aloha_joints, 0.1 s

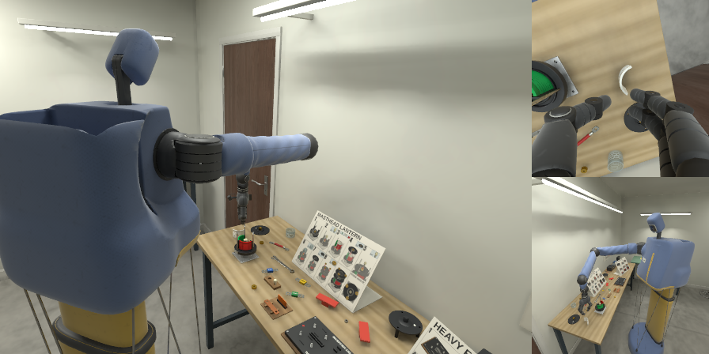R joints 86 25 -109 92 -67 -8 130, 796 -75 981, 8 3 -100, 89 44 8, 29, tips 0 -27 177, 15 25 178, -15 25 178. Torso joints 935. Base. Camera -682 -696 1780, 90 30 -32, 32 -95 3
[1.501, 0.441, -1.898, 1.605, -1.162, -0.140, 2.265, 0.19, 0.000, -0.027, 0.177, 0.015, 0.025, 0.178, -0.015, 0.025, 0.178, 0.935, 0.000, 0.000, 0.000]

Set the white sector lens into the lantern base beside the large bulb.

[1.482, 0.421, -1.894, 1.554, -1.166, -0.125, 2.281, 0.19, 0.000, -0.027, 0.177, 0.015, 0.025, 0.178, -0.015, 0.025, 0.178, 0.935, 0.000, 0.000, 0.000]
